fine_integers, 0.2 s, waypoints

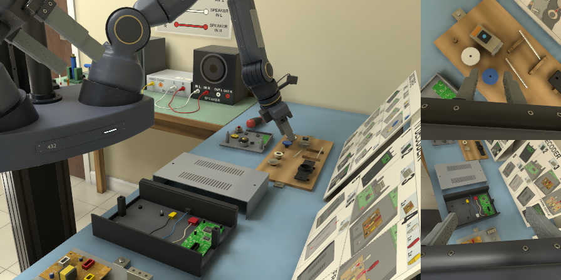R 415 -130 363, 24 70 -67, 95 -3 30, 110. L 354 565 56, 27 45 -85, 85 -52 0, 40. Base. Camera 883 -364 454, -62 68 -38, 73 69 4
41523,-12998,36324,-17528,-19313,-10624,11000,35444,56525,5577,-24305,-13663,-6834,3965,0,0,0

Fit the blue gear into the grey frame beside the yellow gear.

41540,-12994,36321,-17531,-19310,-10616,11000,35443,56583,5282,-24307,-13664,-6836,3965,4,3,0
